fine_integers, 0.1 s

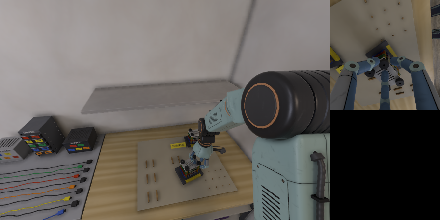R 427 -52 123, 1 0 -100, -63 78 0, 28, tips 0 -22 147, 19 11 147, -19 11 146. Base. Camera 56 195 734, 81 -14 -56, -17 -99 0
42741,-5192,12295,-10464,29557,-20,2828,0,-2204,14700,1914,1086,14681,-1944,1108,14646,0,0,0

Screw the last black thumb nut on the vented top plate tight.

42849,-5205,11995,-17148,26159,-63,2825,0,-2274,14679,1927,1086,14677,-1909,1096,14634,-13,12,0
